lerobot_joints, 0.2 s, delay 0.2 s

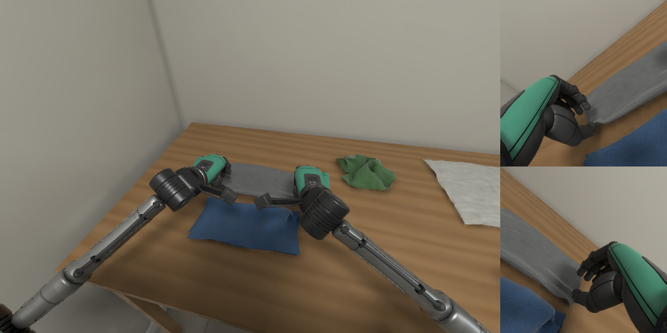R joints 33 29 -51 120 -10 -79 58, 514 -57 927, 41 0 -91, 91 0 41, 22, tips 15 28 124, 21 65 125, 4 65 126, -13 65 122, -28 67 109. L joints 16 38 -25 124 9 -60 36, 526 156 927, 40 -6 -92, -91 13 -40, 21, tips 15 -29 124, 21 -65 125, 4 -64 125, -13 -65 121, -28 -67 109. Torso joints 273. Base. Head 9 35. Camera 128 13 1336, 75 12 -65, 15 -99 -1
{"right_j1.pos": 33.0, "right_j2.pos": 28.7, "right_j3.pos": -50.9, "right_j4.pos": 120.3, "right_j5.pos": -10.3, "right_j6.pos": -78.6, "right_j7.pos": 57.7, "right_grip.pos": 23, "right_thumb_x.pos": 15.0, "right_thumb_y.pos": 28.3, "right_thumb_z.pos": 124.4, "right_index_x.pos": 21.2, "right_index_y.pos": 65.2, "right_index_z.pos": 125.2, "right_middle_x.pos": 3.9, "right_middle_y.pos": 64.7, "right_middle_z.pos": 125.6, "right_ring_x.pos": -12.8, "right_ring_y.pos": 65.0, "right_ring_z.pos": 121.8, "right_little_x.pos": -27.9, "right_little_y.pos": 66.8, "right_little_z.pos": 109.3, "left_j1.pos": 16.5, "left_j2.pos": 37.9, "left_j3.pos": -25.1, "left_j4.pos": 123.9, "left_j5.pos": 8.9, "left_j6.pos": -60.0, "left_j7.pos": 36.4, "left_grip.pos": 22, "left_thumb_x.pos": 15.5, "left_thumb_y.pos": -28.5, "left_thumb_z.pos": 124.2, "left_index_x.pos": 21.0, "left_index_y.pos": -64.7, "left_index_z.pos": 125.3, "left_middle_x.pos": 3.9, "left_middle_y.pos": -64.4, "left_middle_z.pos": 125.1, "left_ring_x.pos": -12.7, "left_ring_y.pos": -65.5, "left_ring_z.pos": 121.3, "left_little_x.pos": -27.5, "left_little_y.pos": -67.4, "left_little_z.pos": 109.1, "t1.pos": 273.5, "forward.pos": 0.0, "left.pos": 0.0, "turn_left.pos": 0.0, "pan.pos": 8.6, "tilt.pos": 35.4}

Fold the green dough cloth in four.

{"right_j1.pos": 34.7, "right_j2.pos": 30.0, "right_j3.pos": -48.3, "right_j4.pos": 126.1, "right_j5.pos": -4.2, "right_j6.pos": -86.1, "right_j7.pos": 55.2, "right_grip.pos": 22, "right_thumb_x.pos": 15.0, "right_thumb_y.pos": 28.7, "right_thumb_z.pos": 124.0, "right_index_x.pos": 21.0, "right_index_y.pos": 64.5, "right_index_z.pos": 125.3, "right_middle_x.pos": 3.9, "right_middle_y.pos": 65.0, "right_middle_z.pos": 125.2, "right_ring_x.pos": -12.8, "right_ring_y.pos": 65.1, "right_ring_z.pos": 121.7, "right_little_x.pos": -27.9, "right_little_y.pos": 67.0, "right_little_z.pos": 109.3, "left_j1.pos": 18.8, "left_j2.pos": 40.1, "left_j3.pos": -22.8, "left_j4.pos": 128.8, "left_j5.pos": 15.0, "left_j6.pos": -68.9, "left_j7.pos": 35.8, "left_grip.pos": 22, "left_thumb_x.pos": 15.5, "left_thumb_y.pos": -28.3, "left_thumb_z.pos": 124.4, "left_index_x.pos": 21.1, "left_index_y.pos": -64.6, "left_index_z.pos": 125.3, "left_middle_x.pos": 4.1, "left_middle_y.pos": -64.9, "left_middle_z.pos": 125.1, "left_ring_x.pos": -12.7, "left_ring_y.pos": -65.5, "left_ring_z.pos": 121.3, "left_little_x.pos": -27.4, "left_little_y.pos": -67.5, "left_little_z.pos": 109.1, "t1.pos": 273.5, "forward.pos": -0.1, "left.pos": 0.0, "turn_left.pos": 0.0, "pan.pos": 8.6, "tilt.pos": 35.5}
